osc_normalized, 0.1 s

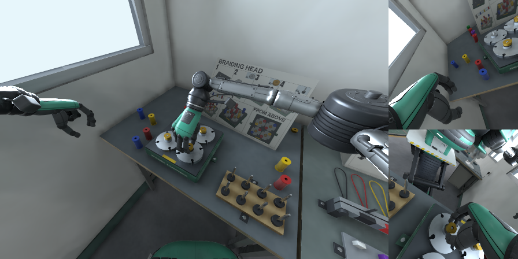R 445 25 92, -1 0 -100, -83 55 0, 23, tips 15 27 124, 24 66 126, 6 66 125, -10 40 66, -22 39 60. L 467 388 157, 0 0 -100, -96 26 0, 38, tips 15 -20 124, 24 -73 125, 6 -73 126, -10 -40 66, -21 -39 60. Base. Head 1 36. Camera 156 2 468, 71 1 -71, 2 -100 0

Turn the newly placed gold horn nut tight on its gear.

[0.000, 0.000, 0.000, 0.000, 0.000, 0.000, 0.60, -0.001, 0.006, 0.000, -0.001, -0.014, -0.007, 0.000, -0.015, -0.003, 0.000, -0.006, 0.002, 0.000, 0.000, 0.000, 0.000, 0.000, 0.000, 0.000, 0.000, 0.000, 0.20, 0.000, 0.000, 0.000, 0.000, 0.000, 0.000, 0.000, 0.000, 0.000, 0.000, 0.000, 0.000, 0.000, 0.000, 0.000, 0.000, 0.000, 0.000, 0.000, 0.000]
